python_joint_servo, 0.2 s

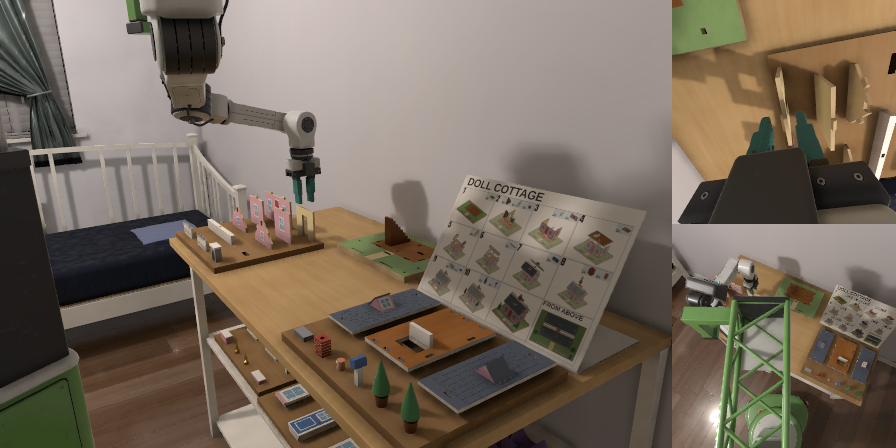R joints -55 72 98 68 -76 -76 99, 857 153 944, 0 0 -100, -91 41 0, 30. Torso joints 573. Base. Camera -341 -763 1314, 79 53 -29, 55 -84 -3
arm.servo_j([-0.968, 1.256, 1.710, 1.195, -1.327, -1.333, 1.721])
arm.gripper.move(0.030)
torso.move(0.573)
base.move(0.000, 0.000, 0.000)

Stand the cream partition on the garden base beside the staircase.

arm.servo_j([-0.969, 1.249, 1.713, 1.187, -1.321, -1.326, 1.737])
